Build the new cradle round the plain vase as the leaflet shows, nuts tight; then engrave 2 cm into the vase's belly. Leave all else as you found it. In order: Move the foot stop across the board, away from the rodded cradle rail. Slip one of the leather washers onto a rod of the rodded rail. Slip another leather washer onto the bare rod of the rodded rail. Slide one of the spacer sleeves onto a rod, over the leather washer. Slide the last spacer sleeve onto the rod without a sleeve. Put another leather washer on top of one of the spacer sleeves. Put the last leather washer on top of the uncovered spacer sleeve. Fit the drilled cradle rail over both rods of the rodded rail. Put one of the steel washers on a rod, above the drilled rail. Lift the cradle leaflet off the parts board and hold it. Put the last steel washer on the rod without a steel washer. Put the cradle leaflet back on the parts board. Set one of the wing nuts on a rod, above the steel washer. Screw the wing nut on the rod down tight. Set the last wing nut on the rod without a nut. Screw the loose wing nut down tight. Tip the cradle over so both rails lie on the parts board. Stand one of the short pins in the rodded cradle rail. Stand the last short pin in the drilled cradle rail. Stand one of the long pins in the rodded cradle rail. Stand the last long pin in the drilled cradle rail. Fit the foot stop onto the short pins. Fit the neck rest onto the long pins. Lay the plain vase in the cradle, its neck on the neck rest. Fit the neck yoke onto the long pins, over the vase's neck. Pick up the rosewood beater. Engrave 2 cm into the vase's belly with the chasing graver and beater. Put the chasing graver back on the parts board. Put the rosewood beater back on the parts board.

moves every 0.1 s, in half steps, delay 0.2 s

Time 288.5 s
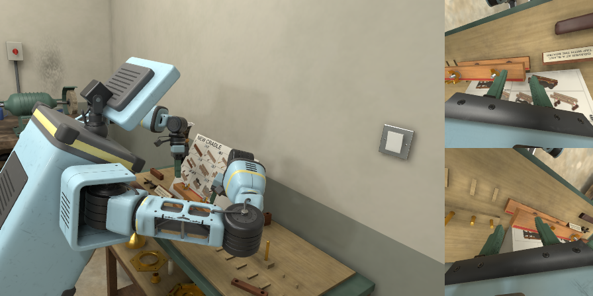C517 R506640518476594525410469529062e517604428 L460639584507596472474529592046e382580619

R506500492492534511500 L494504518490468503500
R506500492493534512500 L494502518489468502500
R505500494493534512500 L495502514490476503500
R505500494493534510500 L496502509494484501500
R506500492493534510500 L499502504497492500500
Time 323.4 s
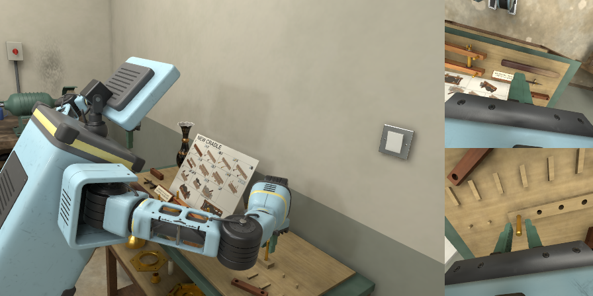C517 R546658492500600500440500580026e516607420 L409613593501600499440501580000e338579620

hold
hold
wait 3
R496474502
R486450505
R457448517
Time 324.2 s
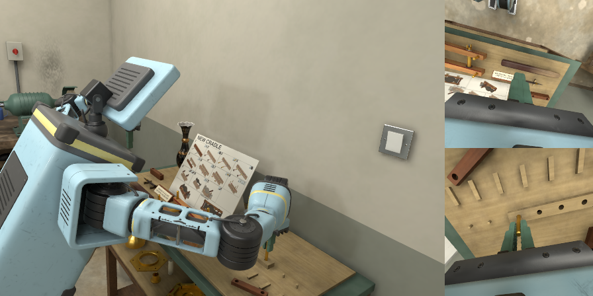C517 R546658492500600500440500580009e516607420 L409614593501600499440501580000e338579620

R424460530
R406472534e503488510
R402480536e505488516
R401484538
R399486537499502502500
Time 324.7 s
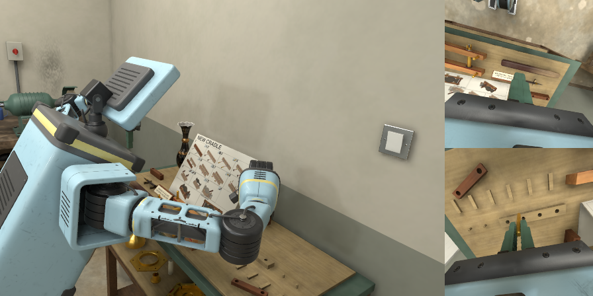C517 R532647497501600500440500580009e516603422 L409613593501600499440501580000e338579620

R400482539
R400484539
R399484537
R399484537e504490561
R401484538e500484573
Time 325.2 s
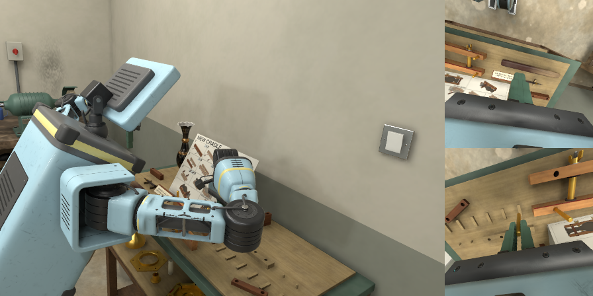C517 R505643508501600500441500581009e518602432 L409613593501600499440501580000e338580620

R408488535e497488573
R432502526e496498555
R461512515
R482512507
R494506501
